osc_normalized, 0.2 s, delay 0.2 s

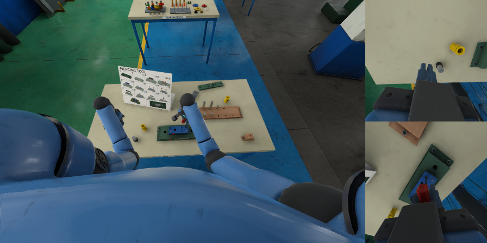R 476 49 159, 0 0 -100, -55 -84 0, 21. L 395 479 145, 0 0 -100, -2 -100 0, 5. Base. Camera 94 10 875, 46 8 -88, 16 -99 0

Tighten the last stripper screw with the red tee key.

[-0.014, 0.062, 0.031, 0.001, -0.001, 0.605, 0.82, 0.000, 0.000, 0.000, 0.000, 0.000, 0.000, 0.84, 0.000, 0.000, 0.000]
